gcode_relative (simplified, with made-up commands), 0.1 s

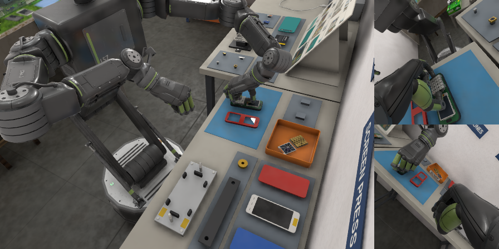R 401 -3 93, 16 8 -98, 88 43 18, 0, tips 21 44 81, 17 48 124, 6 44 75, -10 40 66, -23 39 60. L 464 212 9, 1 0 -100, 94 33 1, 23, tips 16 -20 106, 17 -73 108, 6 -44 66, -10 -42 59, -21 -40 53. Base. Camera 822 -403 655, -49 47 -73, 76 65 -9

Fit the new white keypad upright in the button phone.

T2 G91 G1 X0.0 Y0.0 Z0.0 A0.0 B0.0 C0.0 S21.1
T2 M100 (thumb) 0.0 1.0 1.0
T2 M100 (index) 0.0 -2.0 1.0
